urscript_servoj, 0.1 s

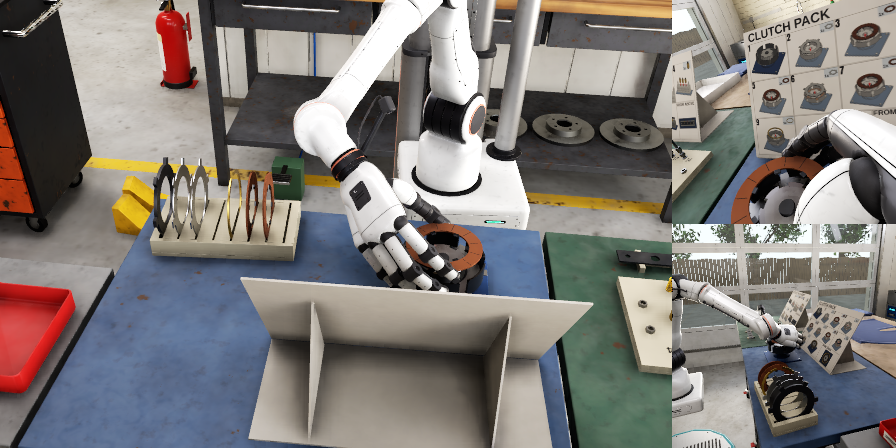R joints 35 12 105 43 82 -68, 605 -73 96, 1 79 -62, 100 -2 -1, 128, tips 21 -1 177, 30 139 178, 5 156 176, -19 153 168, -43 147 145. Torso joints 349. Base. Camera 1537 -221 850, -79 -3 -61, -4 100 1
servoj([0.6096, 0.2163, 1.8266, 0.7461, 1.4251, -1.1855])
rq_move(15)
set_thumb([0.021, -0.001, 0.177])
set_index([0.030, 0.139, 0.178])
set_middle([0.005, 0.156, 0.176])
set_ring([-0.019, 0.153, 0.168])
set_little([-0.043, 0.147, 0.145])
set_torso([0.349])
set_base([0.000, 0.000, 0.0000])

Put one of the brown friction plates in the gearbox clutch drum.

servoj([0.6095, 0.2145, 1.8216, 0.7428, 1.4281, -1.1803])
rq_move(16)
set_thumb([0.021, -0.003, 0.177])
set_index([0.030, 0.140, 0.178])
set_middle([0.005, 0.155, 0.176])
set_little([-0.042, 0.145, 0.146])
set_base([0.000, 0.000, -0.0003])
